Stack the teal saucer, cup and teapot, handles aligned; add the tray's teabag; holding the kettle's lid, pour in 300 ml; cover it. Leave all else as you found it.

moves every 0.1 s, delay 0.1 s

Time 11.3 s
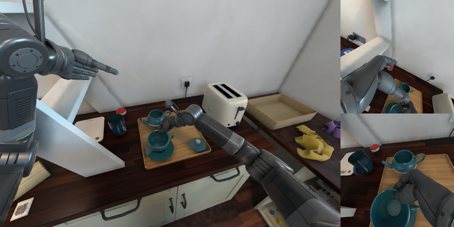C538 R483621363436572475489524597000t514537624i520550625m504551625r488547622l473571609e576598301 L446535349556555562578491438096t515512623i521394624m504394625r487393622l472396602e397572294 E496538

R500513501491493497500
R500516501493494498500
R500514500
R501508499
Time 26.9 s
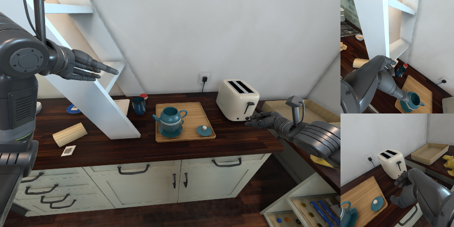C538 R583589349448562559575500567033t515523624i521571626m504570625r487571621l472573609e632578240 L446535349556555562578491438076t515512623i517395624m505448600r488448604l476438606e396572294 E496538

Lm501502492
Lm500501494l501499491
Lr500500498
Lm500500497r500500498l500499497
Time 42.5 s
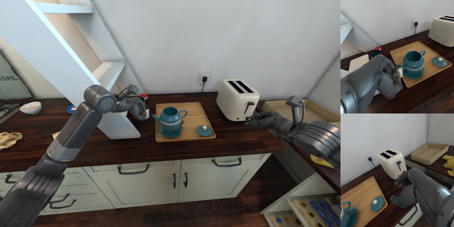C538 R583589349448562559575500566033t515523624i521571626m504570625r487571621l472573609e632577240 L473593363548588503500504400000t518466606i519447608m506457573r490460565l479461558e403597287 E496538

L539497539499491494500
L539497538499491494500
L536501535500492495500
L531510531500493495500
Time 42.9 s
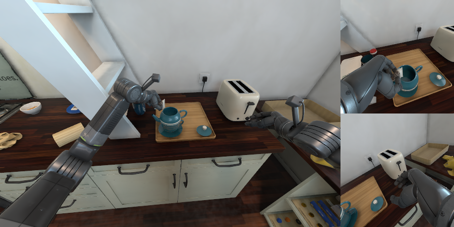C538 R582589349448562559575500566033t515523624i521571626m504570625r487571621l472573609e631577240 L490591379554584507512501401000t518466606i519447608m506457573r490460565l479461558e421593298 E496538

L521520522500495496500
L509530511
L500530502
L497518499
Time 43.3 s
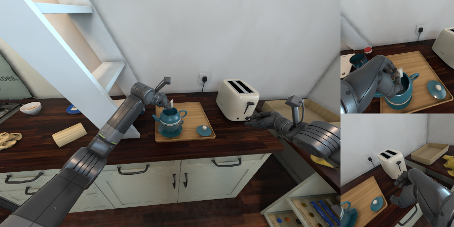C538 R582589349448562559575500567033t515523624i521571626m504570625r487571621l472573609e631577240 L498601387557582509517499401000t518466606i519447608m506457573r490460565l479461558e432593300 E496538

hold
hold
hold
hold
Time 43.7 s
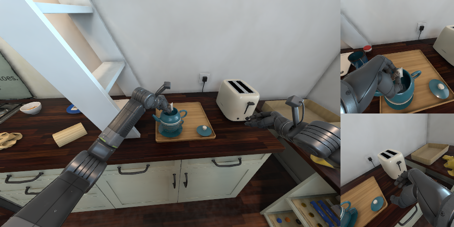C538 R582589349448562559575500567033t515523624i521571626m504570625r487571621l472573609e631577240 L498603387557582510518500402000t518466606i519447608m506457573r490460565l479461558e432596299 E496538

hold
L498498498
L497498498
hold
hold
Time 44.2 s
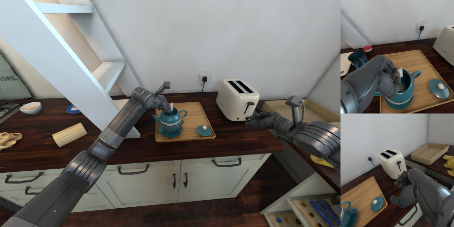C538 R582589349448562559575500567033t515523624i521571626m504570625r487571621l472573609e631577240 L498603387557582510518500402000t518466606i519447608m506457573r490460565l479461558e431596299 E496538

hold
Lt499501500i500499500
Lt499506501i499491500r500500501l500500501
Lt499512501i498482500m500500501
Lt499513501i497480500
Li498484499m500500501
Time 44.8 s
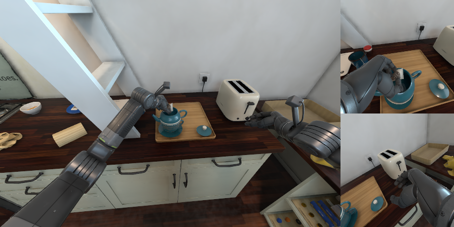C538 R582589349448562559575500567033t515523624i521571626m504570625r487571621l472573609e631577240 L498603387557582510518500402009t517471607i518439608m506457573r490460565l479461559e431596298 E496538

Lt499505499i499493499
hold
hold
hold
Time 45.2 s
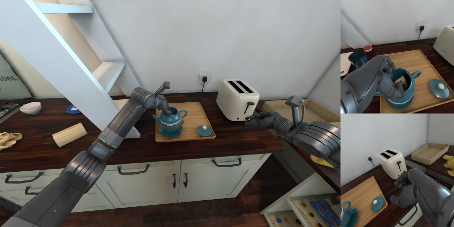C538 R582589349448562559575500567033t515523624i521571626m504570625r487571621l472573609e631577240 L498603387557582510518500402026t516481607i516424607m506457574r490460566l478461559e431596298 E496538

hold
hold
L498496498
L491480495
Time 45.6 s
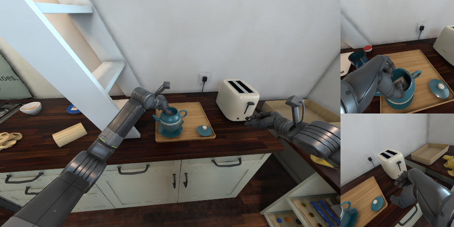C538 R582589349448562559575500567033t515523624i521571626m504570625r487571621l472573609e631577240 L498603387557582510518500402026t516481606i516424607m506457574r490460566l478461559e431596298 E496538

L482465490
L471469478501499498500e470496496
L465484467501498497500e460509485
L462497460500498496500e459518476
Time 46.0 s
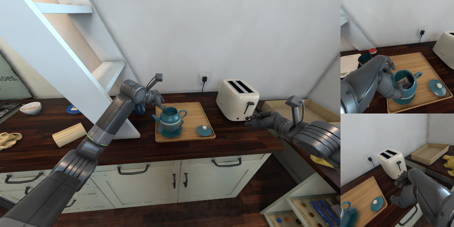C538 R582589349447562559575500567033t515523624i521571626m504570625r487571621l472573609e631577240 L489593381558581512519501402026t516481606i516424607m506457574r490460566l479461559e425594298 E496538

L463500458500499495500
L463501459501499495500
L464502459501499496500
L464502460500498496500
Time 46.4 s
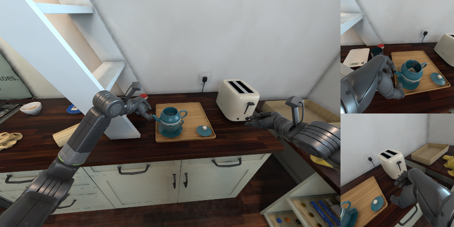C538 R582589349448562559575500567033t515523624i521571626m504570625r487571621l472573609e632578240 L475592364562577515522501402026t516481606i516424607m506457574r490460566l479461559e409602287 E496538

L464502460500498496500
L463501459500499495500
L463501459500499495500
L462502459500499495500
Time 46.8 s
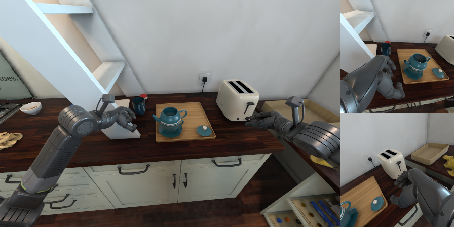C538 R583589349447562559575500567033t515523624i521571626m504570625r487571621l472573609e632578240 L460593348567573517524501403026t516481606i516424607m506457574r490460566l479461559e395607271 E496538

L463502460501499496500
L463502460501498496500
L466501463501498496500
L478500476
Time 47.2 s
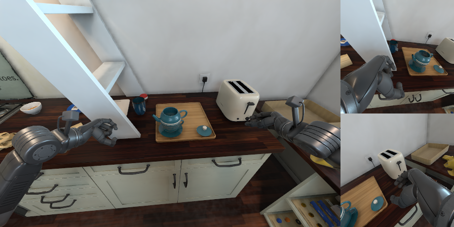C538 R583589349447562559575500567033t515523624i521571626m504570625r487571621l472573609e632578240 L445593332570568520527501404026t516481606i516424607m506457574r490460566l479461559e381607249 E496538

L492500491
hold
hold
L499500502
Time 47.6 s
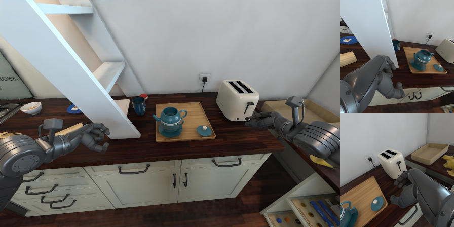C538 R583589349448562559575500567033t515523624i521571626m504570625r487571621l472573609e632578240 L442593328571567521528501404026t516481606i516424607m506457574r490460566l479461559e377606239 E496538

hold
Re498509500
Re492524503
Re487536504
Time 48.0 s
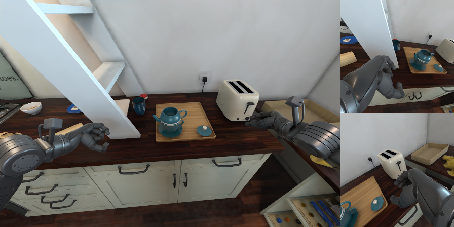C538 R583589349448562559575500566033t515523624i521571626m504570625r487571621l472573609e632579240 L442593328571567521528501404026t516481606i516424607m506457574r490460566l479461559e377606240 E496538

Re483540506
Re480541507
Re477540509
Re474539511
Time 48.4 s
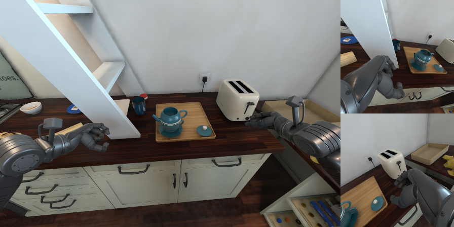C538 R583589349447562559575500567033t515523624i521571626m504570625r487571621l472573609e625594243 L442593328571567521528500404026t516481606i516424607m506457574r490460566l479461559e377606240 E496538

Re471537513
Re469535514
Re474527512
hold
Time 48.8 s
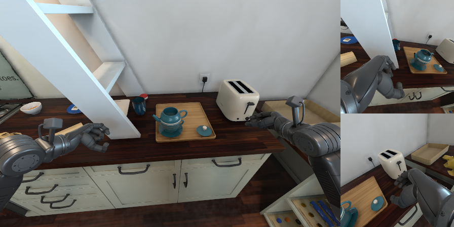C538 R583589349447561559575500567033t515523624i521571626m504570625r487571621l472573609e613610248 L442593328571567521528500404026t516481606i516424607m506457574r490460566l479461559e377606239 E496538

hold
hold
E502499
E519498
E548494
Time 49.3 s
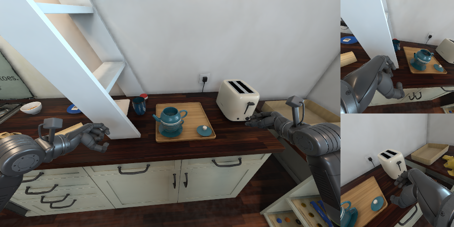C538 R583589349448562559575500566033t515523624i521571626m504570625r487571621l472573609e610613249 L442593328571567521527500404026t516481606i516424607m506457574r490460566l479461559e377606240 E496538

E581491
E604488
E609487
E594489
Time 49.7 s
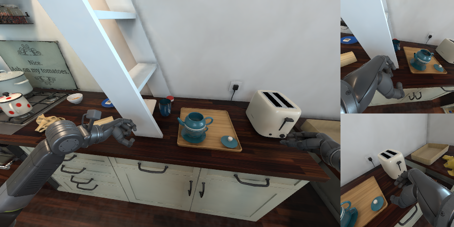C536 R612590321465562571590500544033t515523624i521571626m504570625r487571621l472573609e612614218 L471594339574567501501500400026t516481606i516424607m506457574r490460566l479461559e385606271 E512536

E562493
hold
hold
hold
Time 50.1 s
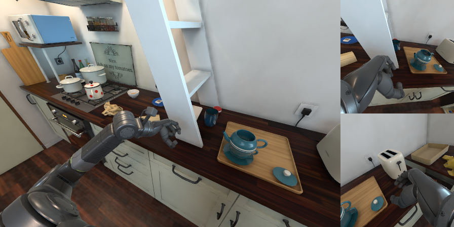C534 R637591280490562578599500513033t515523624i521571626m504570625r487571621l472573609e603615182 L508595341570567477469500405026t516481606i516424607m506457574r490460566l479461559e405607304 E530534

hold
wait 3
B500502500
B499505500
B499509500
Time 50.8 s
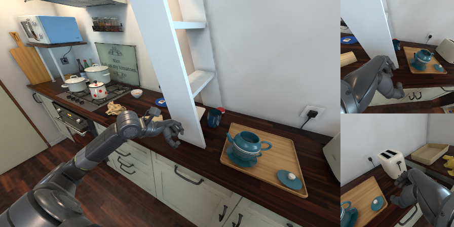C534 R637591278491562578599500512033t515523624i521571626m504570625r487571621l472573609e602615180 L510595341570567476468500405026t516481606i516424607m506457574r490460566l479461559e406607306 E531534

B499513500
B499518500
B498522500
B497526500
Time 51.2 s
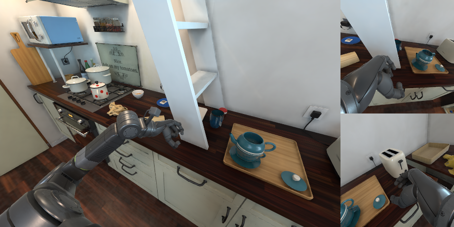C534 R637591278491561578599500512033t515523624i521571626m504570625r487571621l472573609e602615181 L509595341570567476468501405026t516481606i516424607m506457574r490460566l479461559e406607306 E531534

B497530500
B497533501
B497536501
B496540500
